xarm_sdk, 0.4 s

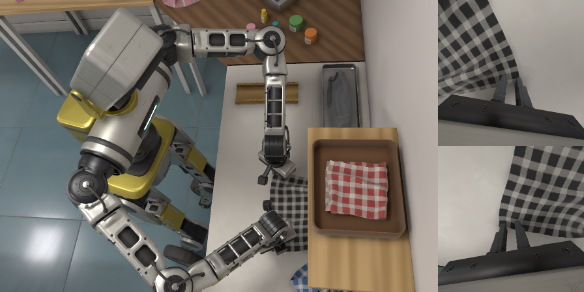R 462 -130 24, 0 -1 -100, 74 68 0, 18. L 402 95 25, 1 1 -100, -91 41 0, 18. Base. Camera 592 -376 1222, -30 38 -88, 92 34 -17
right.set_servo_cartesian([461.9, -130.1, 23.9, -179.8, 0.5, 132.5])
right.set_gripper_position(140)
left.set_servo_cartesian([401.8, 94.6, 24.9, -179.9, 0.7, -114.2])
left.set_gripper_position(140)
base.move(0.0, 0.0, 0.0)

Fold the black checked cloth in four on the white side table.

right.set_servo_cartesian([463.2, -129.2, 24.3, -179.8, -0.8, 119.0])
right.set_gripper_position(217)
left.set_servo_cartesian([404.2, 97.4, 24.9, -180.1, -0.7, -99.2])
left.set_gripper_position(217)
